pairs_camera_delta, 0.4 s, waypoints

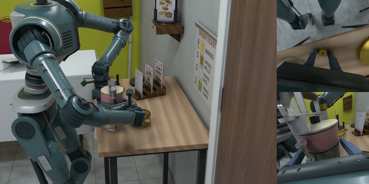R -112 51 1620, -50 -24 83, 86 -21 46, 110. L -169 84 1770, 1 91 41, 37 -38 85, 37. Base. Camera 812, -1 -91 -41

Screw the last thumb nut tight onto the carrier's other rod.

R: position x=+0 y=+0 z=+0 grip=-18 | L: position x=+0 y=-1 z=+0 grip=-18 | base forward=+0 left=+0 turn_left=+0.0
